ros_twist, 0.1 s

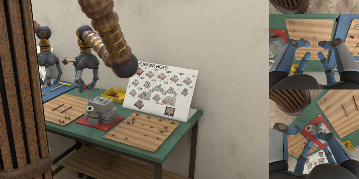R 397 253 217, -1 0 -100, 90 43 0, 103, tips 0 -61 178, 15 0 178, 0 61 178, -13 0 178. L 309 525 189, 0 0 -100, -91 42 0, 46, tips 0 33 179, 33 0 179, 0 -33 179, -33 0 179. Base. Camera -441 -1088 807, 61 70 -36, 75 -66 0

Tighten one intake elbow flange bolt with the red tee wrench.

right_twist: {linear: {x: -0.003, y: 0.005, z: 0.011}, angular: {x: 0.00, y: 0.00, z: 1.66}}
right_gripper: {position: 0.088}
right_thumb: {thumb_x: 0.000, thumb_y: 0.000, thumb_z: 0.000}
right_index: {index_x: 0.000, index_y: 0.000, index_z: 0.000}
right_middle: {middle_x: 0.000, middle_y: 0.000, middle_z: 0.000}
right_ring: {ring_x: 0.000, ring_y: 0.000, ring_z: 0.000}
left_twist: {linear: {x: 0.000, y: 0.000, z: 0.000}, angular: {x: 0.00, y: 0.00, z: 0.00}}
left_gripper: {position: 0.046}
left_thumb: {thumb_x: 0.000, thumb_y: 0.000, thumb_z: 0.000}
left_index: {index_x: 0.000, index_y: 0.000, index_z: 0.000}
left_middle: {middle_x: 0.000, middle_y: 0.000, middle_z: 0.000}
left_ring: {ring_x: 0.000, ring_y: 0.000, ring_z: 0.000}
cmd_vel: {linear: {x: 0.000, y: 0.000}, angular: {z: 0.00}}
